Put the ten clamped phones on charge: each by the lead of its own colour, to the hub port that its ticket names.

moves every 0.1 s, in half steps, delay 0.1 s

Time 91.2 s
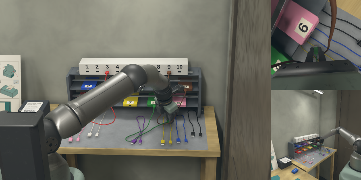C524 R537739703518593532556517419015e498646608

hold
hold
R500502500500500500511
hold
R500500500
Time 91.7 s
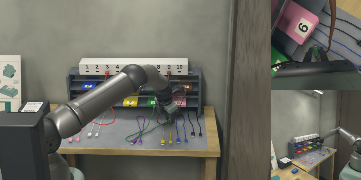C524 R537739703518593533556517419026e498646608

hold
R500500500501500499500
R500498500508494490500
R500496497517486482500
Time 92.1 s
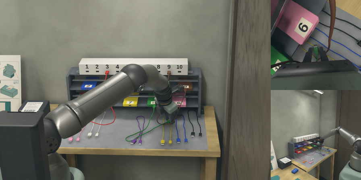C524 R537739704520592534557518420026e498645608

R499496496522482477500
R497500494522482477500
R495500497513488488500
R499500499506496497490
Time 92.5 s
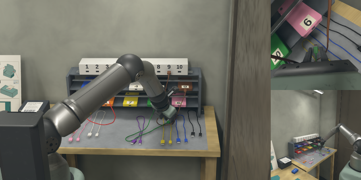C524 R537739703528582550569519431026e495636606

R503500500500500500490
R499500501500500500492
R500500500500500500492
R500500500500500500492
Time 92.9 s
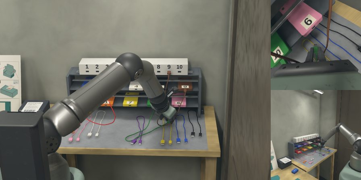C524 R537739702528581551570520431015e494635607

R500500500500500500492
R500500500500500500493
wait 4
R500494500
R500484497
R499470496500498500500
R500458494499496499500
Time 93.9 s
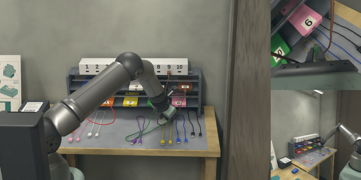C524 R537737702528581551570519431015e494633606

R503446489497490497500
R502440487499484496500e525476450
R504438483499480496500
R505434485497476494500
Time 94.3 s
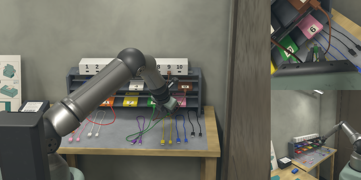C524 R537726700526581552575517436015e497628598

R508432488498470491500
R510428491499466490500
R517424492501460489500
R521422497499456487500
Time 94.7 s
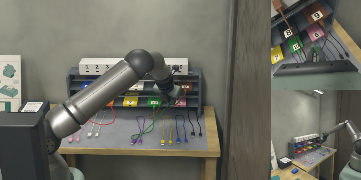C524 R539711697519581556588511454015e504625586

R525424504499458487500
R523428511502462487500e524536484
R523436525503474492500
R523448538502486496500
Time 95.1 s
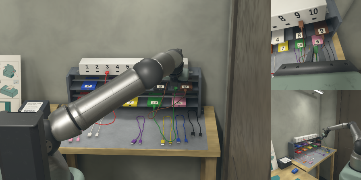C524 R543693698508579560599502484015e510631578

R516464548
R513480545
R509494540
R504502534
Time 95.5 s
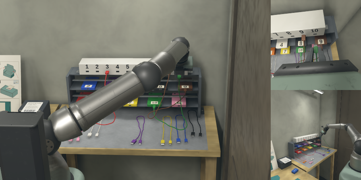C524 R548685707505579561600501490015e508637588

R503504524
R502502514
R501502507
hold
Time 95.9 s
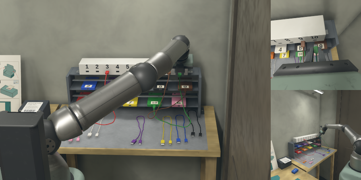C524 R549685712506579561599500490015e505640595

R500500500500498500500
hold
hold
hold
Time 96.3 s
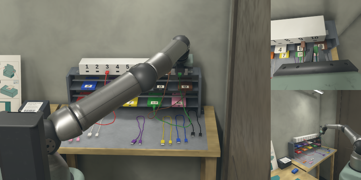C524 R548685713505579561600500491015e505641596

hold
R501500504499500496500
R501500507500500492500
R500500506499500493500
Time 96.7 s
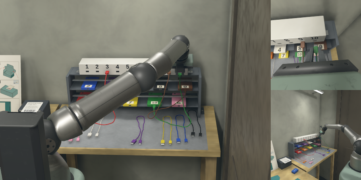C524 R549685713507579561600498491015e505640596

hold
R500498500500500500500
R500498500
hold
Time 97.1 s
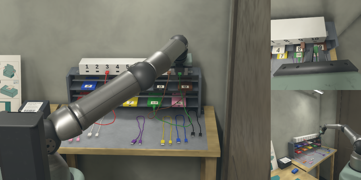C524 R549685714509579561599496491015e504640596

R500498506497500500500
R500496508494500500500
R500498508
R501502507497502500500
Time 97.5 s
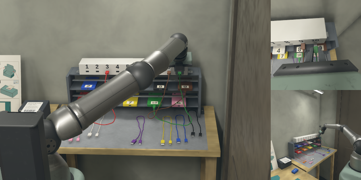C524 R548685715509580559600496491015e503640599

R503502506
R500502506500500500500
R501502504
R501502504
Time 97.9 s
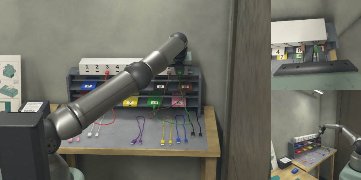C524 R549685716509581559599496490015e501642602

R500500506
R501498507
R501498513
R502498517
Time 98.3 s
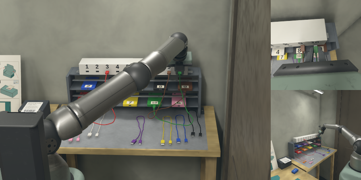C524 R549685717509581558599496491015e500643604

R502498514
hold
hold
hold
hold
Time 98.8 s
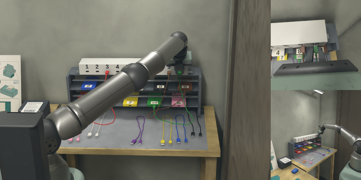C524 R549685718509582557599496491015e498644607

R504498513
R502498517
R503498521
R503498521
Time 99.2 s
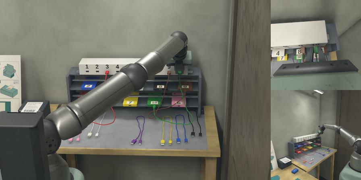C524 R549685719508582557600496491015e497645608

hold
hold
R504500510
R503500506
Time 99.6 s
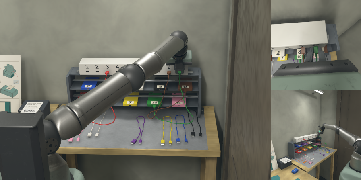C524 R549685719508582556600496491015e495647611

R503500503
hold
hold
R501498501
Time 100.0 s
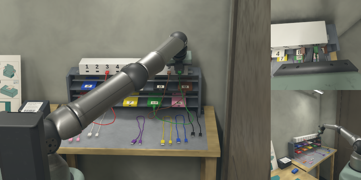C524 R549685719509581558599496491015e498645607

R500498500503500500510
R500498500501500499508
hold
R500492497500500500500
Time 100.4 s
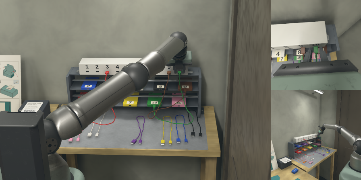C524 R549685719509581559599496490023e499644606

R502484490500502500496
R498478477499510501500
R492480464499522501500
R489500448494546503500
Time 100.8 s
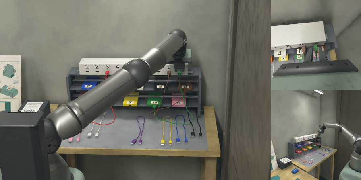C524 R549682715512581557599496485019e500640603

R485524433491568505500
R486542427490582507500
R487550423491588508500
R486552427492592510500
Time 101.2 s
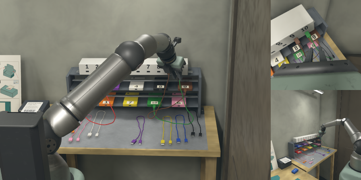C524 R546687701536585539578497437019e496620594

R484554428494596511500
R484554434495598512500e469506541
R482556438498598515500
R482558441499598514500
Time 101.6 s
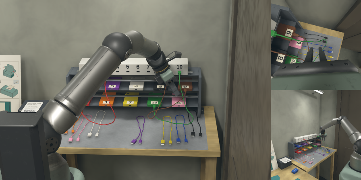C524 R542699685545589506516498401019e486615601

R480556442502598511500
R483554445505596512500e510536518
R486554445508596512500e521538508
R487556450509596510500e520534504
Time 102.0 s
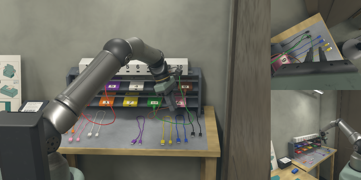C524 R539711672530593480445499416019e485622608

R485554457510596508500e521530500
R487554461510594505500e522522491
R489554464511590503500e521514487
R490552471510574502500e518510487
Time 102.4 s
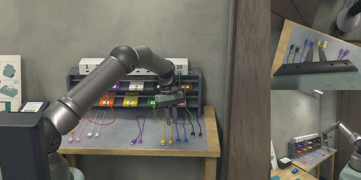C524 R536724663507596474403500474019e490628607

R493548480507552499500e516510491
R495538491504528499500
R499524496501510499500
R501512499500502500500
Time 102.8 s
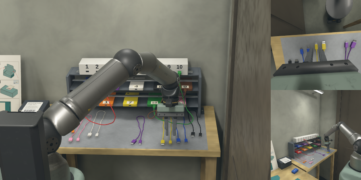C524 R534733659498597477400500508019e493631606

hold
hold
hold
R499516501500502500500
R497530503
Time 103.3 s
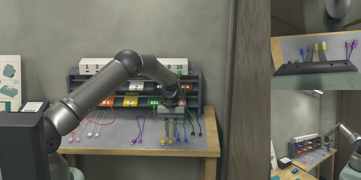C524 R535734659498597477400500508019e493632606

R497532503500502500500
R499526501
R500516500
R500504500501500499481
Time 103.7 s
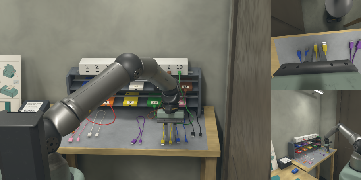C524 R534740659498597477401500510019e494636608

hold
R500500500
hold
R500498500
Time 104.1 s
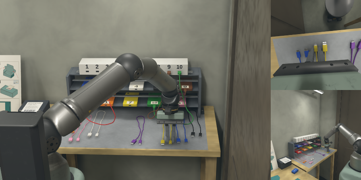C524 R534741659498597478401501510011e494635608

R500490500
R500476500
R500454500
R499432501499496501500
